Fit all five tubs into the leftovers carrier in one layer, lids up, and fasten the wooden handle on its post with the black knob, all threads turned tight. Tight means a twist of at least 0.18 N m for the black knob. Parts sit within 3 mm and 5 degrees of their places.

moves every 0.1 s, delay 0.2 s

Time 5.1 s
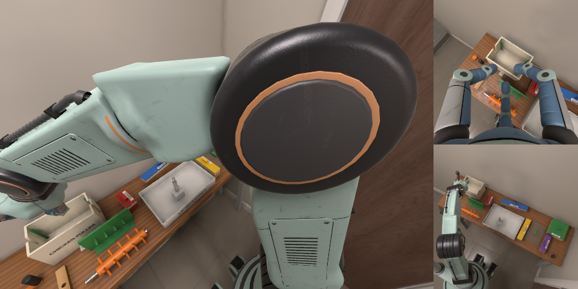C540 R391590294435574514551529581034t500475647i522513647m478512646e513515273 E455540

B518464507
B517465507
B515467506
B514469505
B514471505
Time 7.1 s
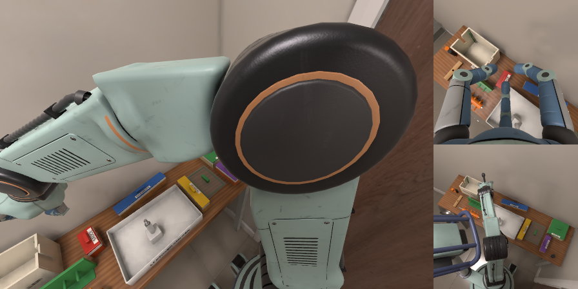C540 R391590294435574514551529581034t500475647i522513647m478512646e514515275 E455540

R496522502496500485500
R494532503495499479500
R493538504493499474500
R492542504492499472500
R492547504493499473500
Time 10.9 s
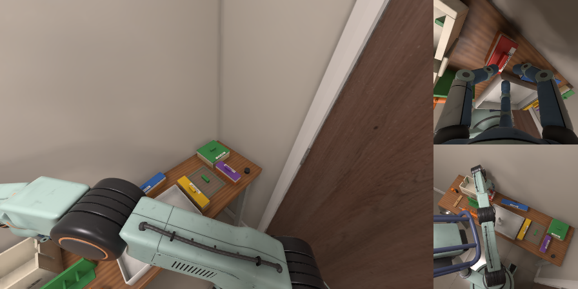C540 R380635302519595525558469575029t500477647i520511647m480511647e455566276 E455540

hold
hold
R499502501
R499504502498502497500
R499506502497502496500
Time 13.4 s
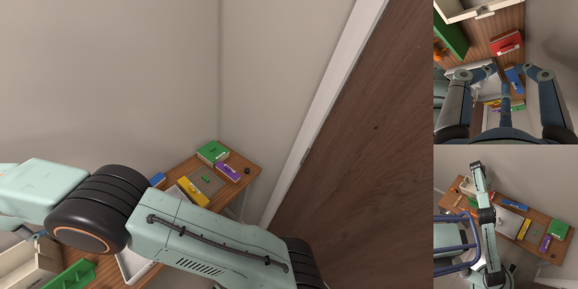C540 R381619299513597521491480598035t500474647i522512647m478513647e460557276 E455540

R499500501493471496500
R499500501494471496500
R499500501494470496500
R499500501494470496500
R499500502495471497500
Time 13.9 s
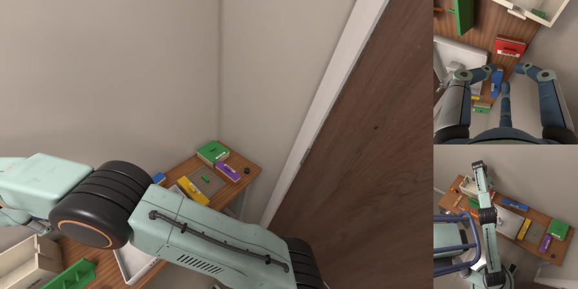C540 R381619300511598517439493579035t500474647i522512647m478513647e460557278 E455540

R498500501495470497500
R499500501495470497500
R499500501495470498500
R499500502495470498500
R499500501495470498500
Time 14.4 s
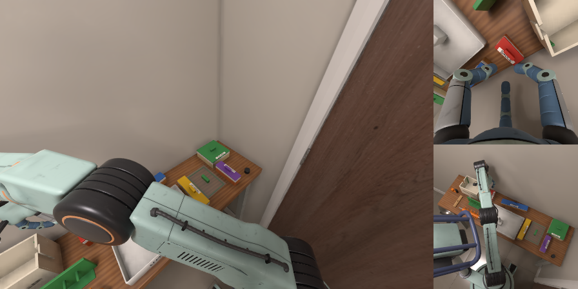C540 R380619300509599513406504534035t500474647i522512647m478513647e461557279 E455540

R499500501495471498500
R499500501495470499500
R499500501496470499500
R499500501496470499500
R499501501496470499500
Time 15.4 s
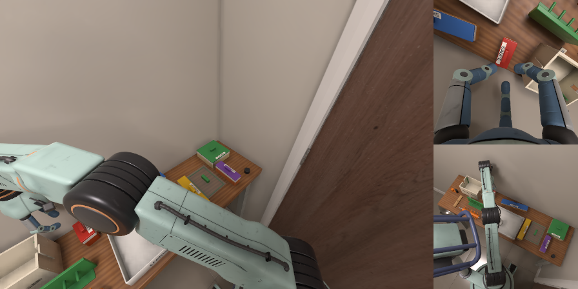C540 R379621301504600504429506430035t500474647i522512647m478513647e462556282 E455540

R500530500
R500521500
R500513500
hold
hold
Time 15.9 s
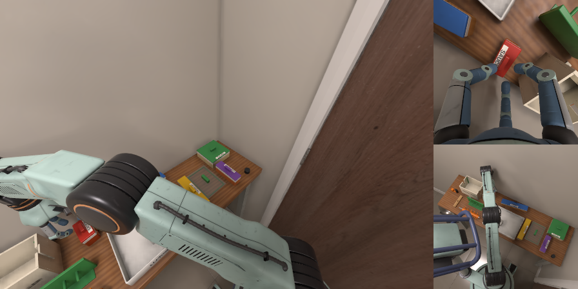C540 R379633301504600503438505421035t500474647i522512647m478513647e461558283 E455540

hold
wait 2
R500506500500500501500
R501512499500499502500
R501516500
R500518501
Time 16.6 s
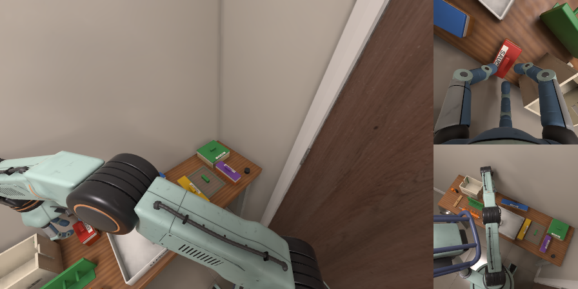C540 R379635301504600503438504422035t500474647i522512647m478513647e461558283 E455540

R500517501
R500511500
R500505500
hold
hold
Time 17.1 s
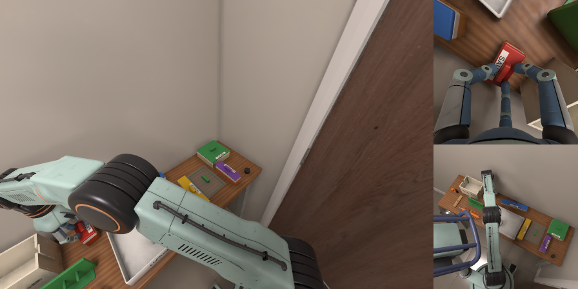C540 R379643302502600503439504421035t500474647i522512647m478513647e461559283 E455540

R500501500t500513500i489494500m510494500
R500502500501500500500
Rt500510500i492495500m508495500
Rt500506496i492495495m508495495
Rt500515490i483490487m517490487
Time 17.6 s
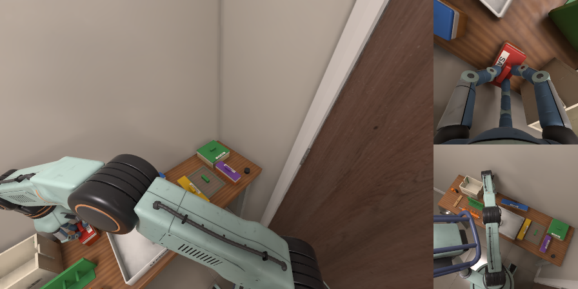C540 R379644302502600504439504421017t500483648i514508647m486508647e460559283 E455540

Rt500520487i479487483m521487483
Rt500521487i482486485m518486485
Rt500523486i485485487m516485487
R500499500t500525485i483483486m517483486
R500493500i484483486m516483486
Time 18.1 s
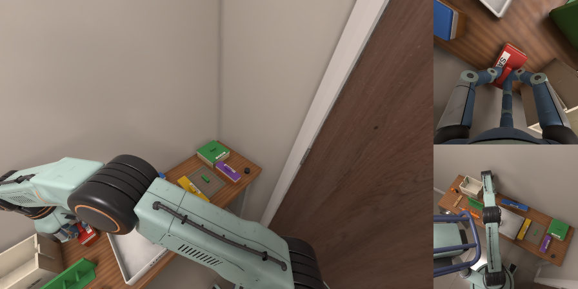C540 R379644302502600504439504421006t500485645i506507642m494507642e460559283 E455540

R500484500i484482486
R500470500i484482485m516482485
R500458500
R500447500
R502443500i485482486m515482486
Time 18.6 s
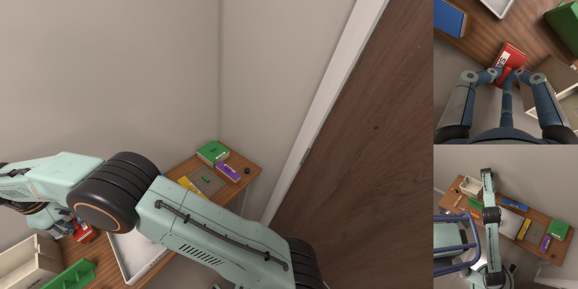C540 R379635302502600504439504421006t500485645i505507642m494507642e462557283 E455540

R509445502
R518451504500501500500i486481486m514481486
R533465508499503500500
R548479512499504500500
R554491514500504500500
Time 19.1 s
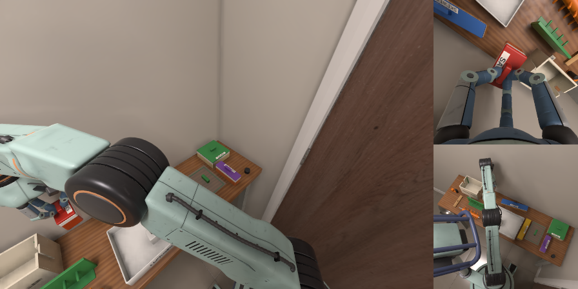C540 R385607303502600504438504422006t500485646i505507643m494506642e467548282 E455540

R556497514500504500500t500525484i487481487m513481487
R555501513499504499500
R552503513499504499500t500526484i488481487m512481487
R544503511500503499500
R534502508500503499500
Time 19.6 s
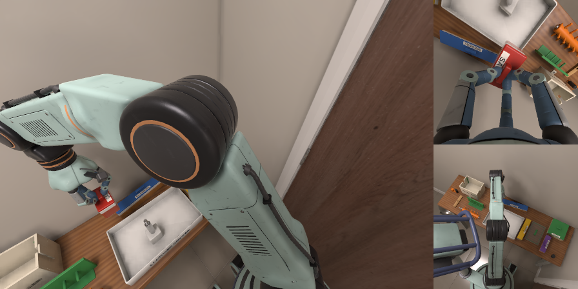C540 R414604310501600502432502427006t500484646i505506643m494506643e493526283 E455540

R522502505t500526483i489480487m511481487
R513501504
R506500502i490480488m510480488
hold
hold
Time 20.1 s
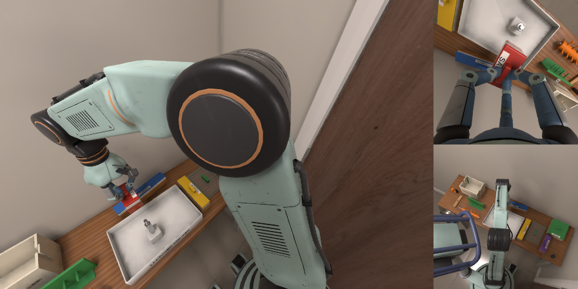C540 R428605314502600502429503429006t500484646i505506643m494506643e506519282 E455540

Ri491480488m509481488
hold
Rt500527483i492480489m508480489
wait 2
R502505499t500528482i493480489m507480489
R504511497
R505520497500501501500
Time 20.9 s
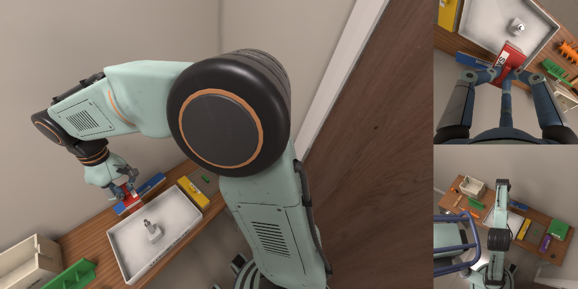C540 R428605314502600502429503429006t500483646i506505643m494505643e506519282 E455540

R504529497
R502535499500500500500
R501536500
R500532500
R500526500
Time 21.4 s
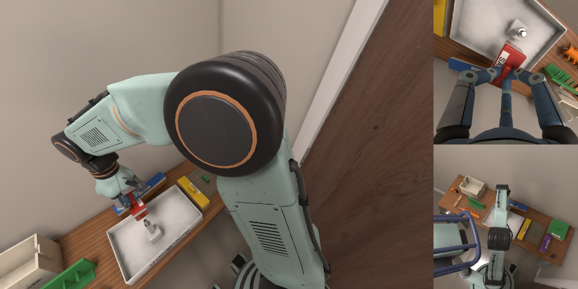C540 R430618312501600502429502430006t500484646i506505643m494505643e504520282 E455540

R500518500
R501512500
hold
R500500500
hold
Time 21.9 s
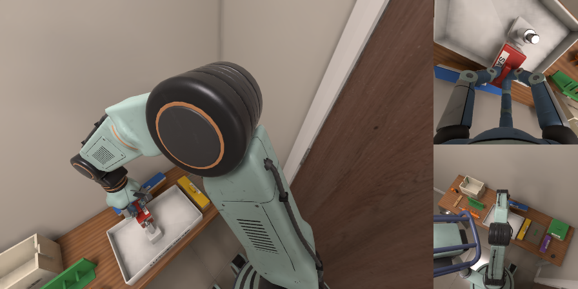C540 R430631312502600502429502429006t500484646i506505643m494505643e500523284 E455540

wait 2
R500500499t500529481i494480490m507480490
R500501499
R500503499
R500504499
R500504500
R500504500
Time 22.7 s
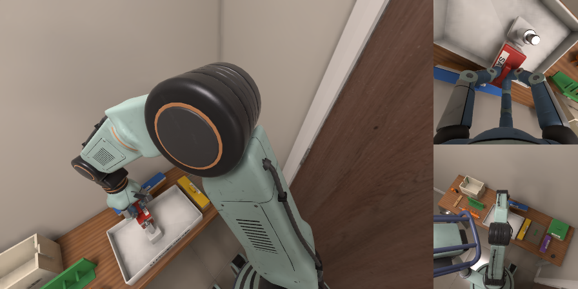C540 R430632312501600502429502429006t500484646i506505643m494505643e499523284 E455540

R500504500
R500505500
hold
R500501500
hold
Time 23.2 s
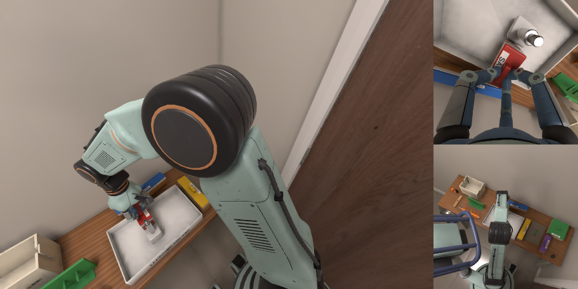C540 R430634312501600502429502429006t500484646i506505643m494505643e498524285 E455540

hold
R500505500
R500511500500499500500
R500516500
R500517500
R501514500t500529480m506480490
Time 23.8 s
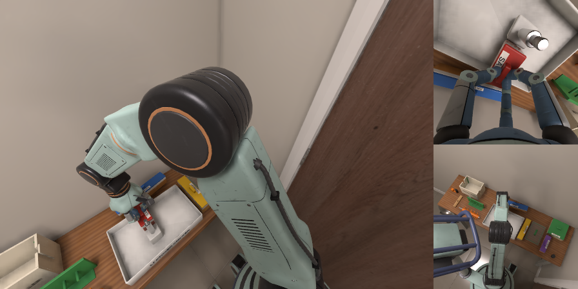C540 R430636312501600502429502429006t500484646i506505643m494505643e497525285 E455540

R501508500
R500503500
hold
hold
hold
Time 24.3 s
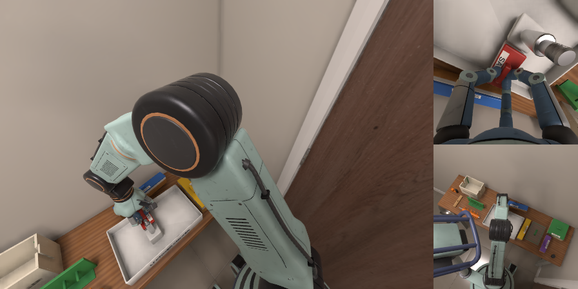C540 R430643312501600502430502429006t500483646i506505643m494505643e494526287 E455540

hold
Rt500516492i496491496m505492496
R501500500t500499500i499500500m501500500
Rt500498500i502501500m498501500
R501499501t500496500i504502500m496502500
Rt500494500i510504501m490504501
R500499501t500492500i514506502m487505502
R500498500t500497501i511504503m490504503
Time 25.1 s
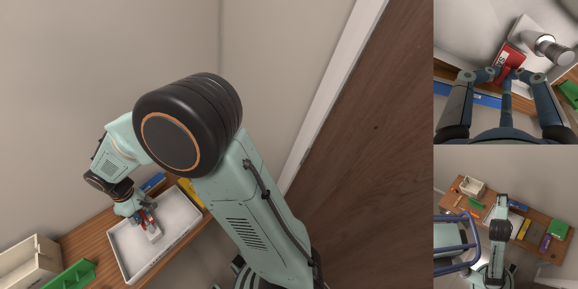C540 R430643312501600502430502429010t500481646i507507643m493507643e494526287 E455540

hold
hold
Rm499500501
hold
Rm499500500
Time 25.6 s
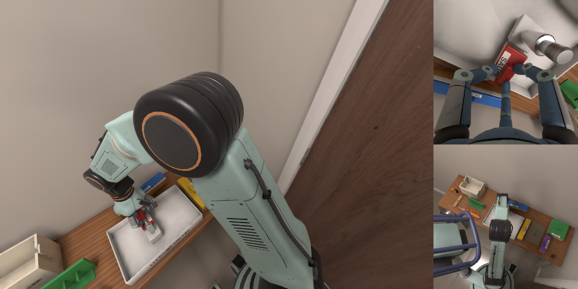C540 R431642312501600502430502429031t500476647i520512646m480512646e495526286 E455540

R500498500
R500492500
R500484500
R502471503501501501500
R506460508502504502500t500499500i502501500m499501500
R514456519505510504500
R521459531507515507500
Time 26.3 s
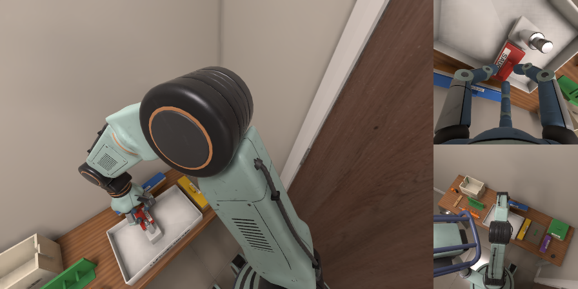C540 R431635313501600502429502429032t500476647i520512646m479512646e499523285 E455540

R527472541508519510500
R531485546509522512500
R532492549508523513500
R533495551507523513500
R533496552505523512500
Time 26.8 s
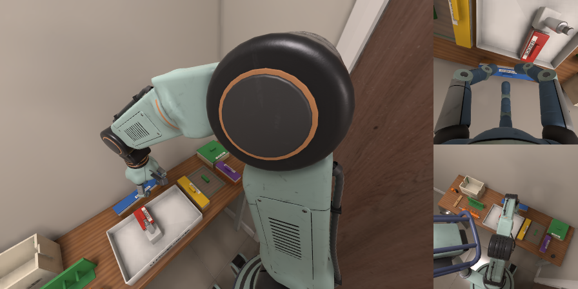C540 R442617331488598517412497453035t500475647i522513646m478513646e517516280 E455540

R533498552502523511500
R533499552498523509500
R531500551496523507500
R532501553493523504500
R531502552490522501500
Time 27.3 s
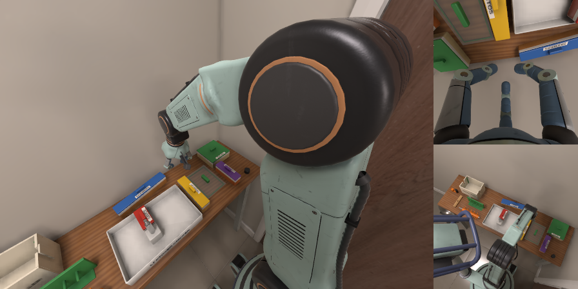C540 R461614359477593529403478494035t500475647i522513646m478513646e522514281 E455540

R531503554487523499500
R531504554486523496500
R531504553486523494500
R530506552486523492500
R527516548488521492500
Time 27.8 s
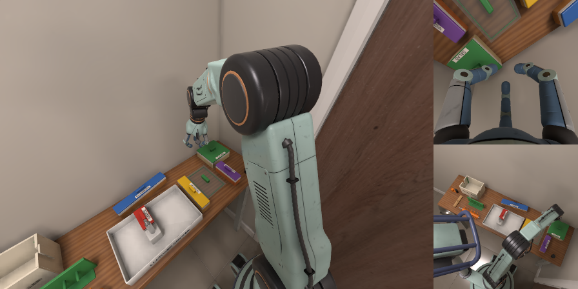C540 R479615388487598517410481540035t500475647i522513646m478513646e517523301 E455540

R522526540491517493500
R514531525494511495500
R507530512498505497500
R502523504
R500514500
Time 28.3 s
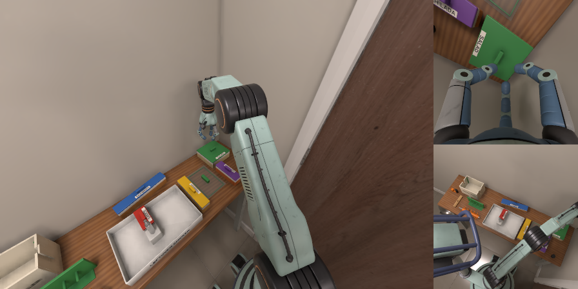C540 R493626410502600498429503570035t500475647i522513646m478513646e515544329 E455540

R499507499500500500500
hold
hold
hold
hold
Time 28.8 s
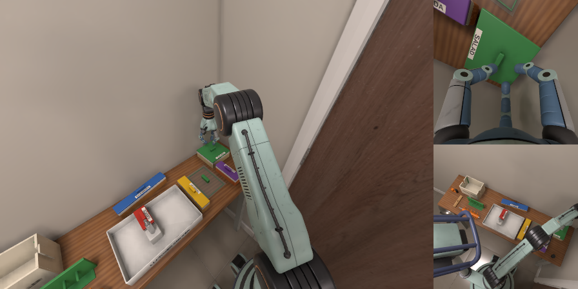C540 R494633411503600497430504571035t500475647i522513646m478513646e514547331 E455540

R503505498
R505512496
R505519495
R504522495
R502518497
R501513499
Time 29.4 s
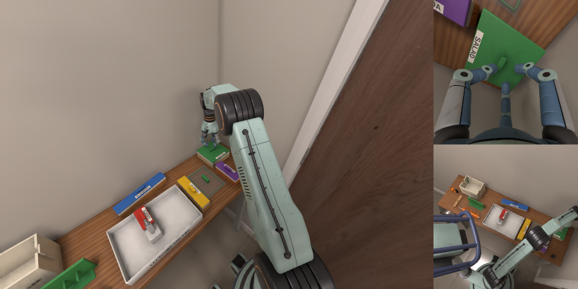C540 R495638410503600497430504571035t500475647i522513646m478513646e514547331 E455540

hold
R500502500
hold
hold
R500502500499501500500t500513500i490494501m509494501
hold
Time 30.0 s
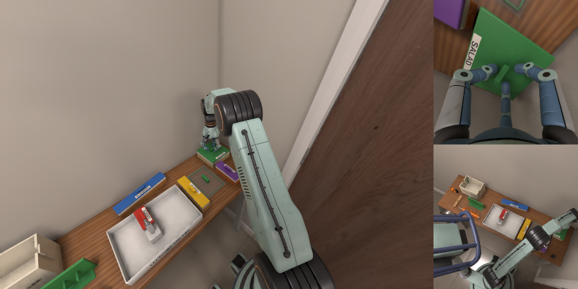C540 R496644409503600498430504571035t500475647i522513646m478513646e514548332 E455540

R500503500t500509500i490494500m510494500
Rt500506496i496497496m504497496
Rt500514491i487492490m513492490
Rt500520487i480488484m520488484
Rt500521487i480487484m520487484
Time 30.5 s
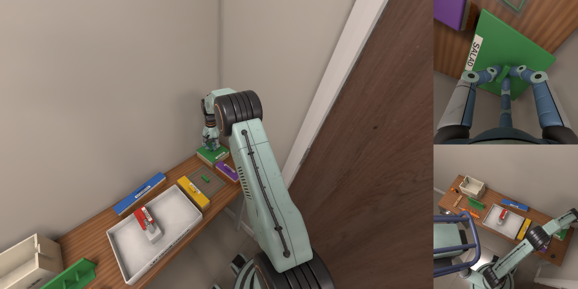C540 R496644409503600497431504572014t500483647i512507645m488508645e514548332 E455540

Rt500522487i484486487m515486487
R500499500t500524486i483484486m516484486
R500493500
R500484500i484483486m516483486
R500468500i481485483m519485484
R500455499
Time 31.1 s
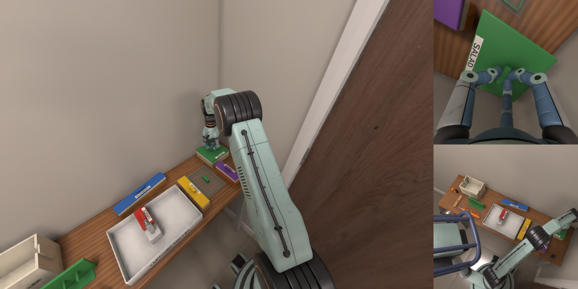C540 R496644409503600496431505572006t500485645i506507642m494507642e514548332 E455540

R499444497
R497442493
R492445484
R486451474
R481464463
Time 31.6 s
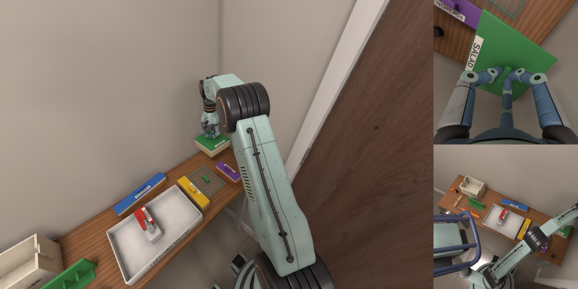C540 R495620407503600497431504572006t500485645i506508642m495508642e516541326 E455540

R477475455500500500500
R474485450
R473492449
R473496449
R474498449
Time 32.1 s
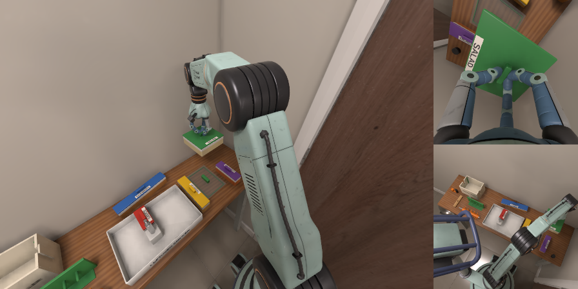C540 R485603390503600498431503572006t500485645i505508642m495508642e515527308 E455540

R474499448500500500500
R473500448
R473502448
R474503450
R473503450
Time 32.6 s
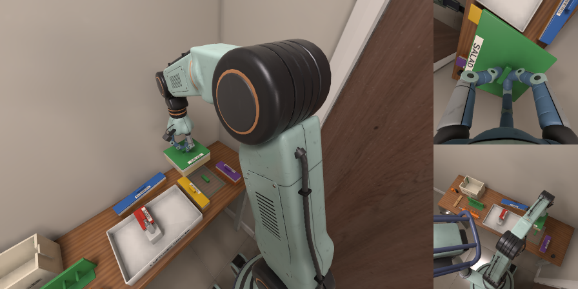C540 R469602358503600499431503572006t500485645i505508642m495508642e516518290 E455540

R475503453500500501500
R479503460
R483502468
R488501479
R493500488
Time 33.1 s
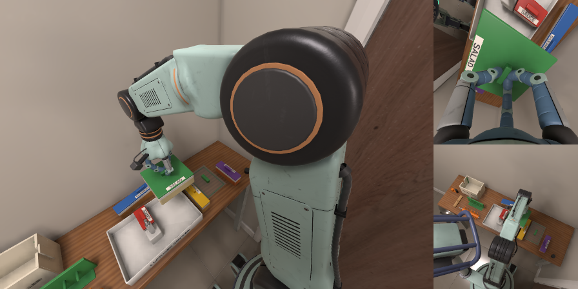C540 R455604333502600499431502572006t500485645i505508642m495508642e519515281 E455540

R497499494
hold
hold
hold
hold
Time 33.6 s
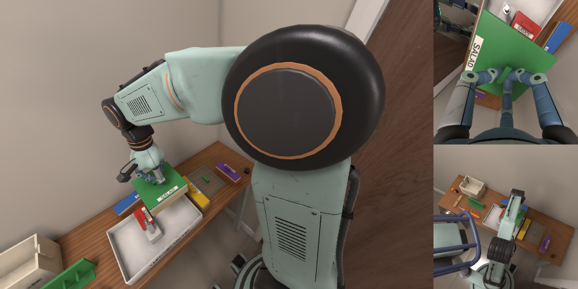C540 R451605326502600499431502572006t500485645i505508642m495508642e519515280 E455540

R501503500
R501509500
R501518500
R501525499
R501529499
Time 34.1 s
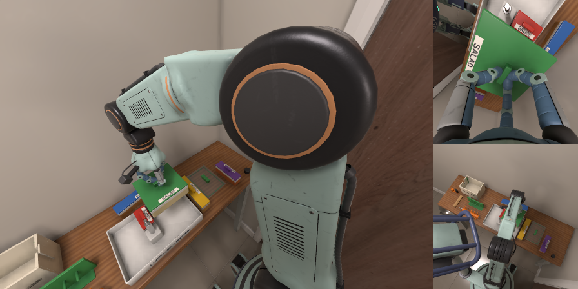C540 R451608326502600499431502572006t500485645i505508642m495508642e518515280 E455540

R500530500
R500528500
R500521500
R501514500
R500507500
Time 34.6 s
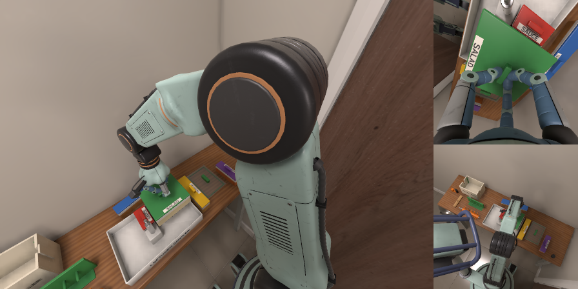C540 R451625326502600499430502572006t500485645i505508642m495508642e513517283 E455540

R500503500
hold
hold
hold
hold
R501498500501500500500
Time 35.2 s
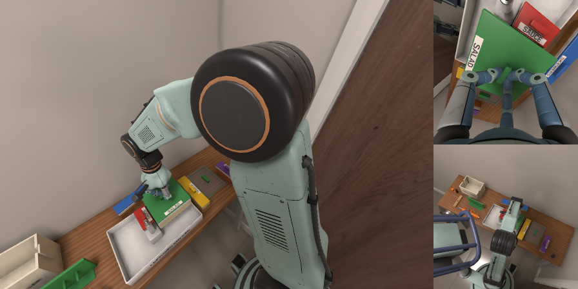C540 R451628326502600499430502572006t500485645i505508642m495508642e511518285 E455540

R502499500501500501500
R502501499
R501502500
R500503500
R500504500
R500504500
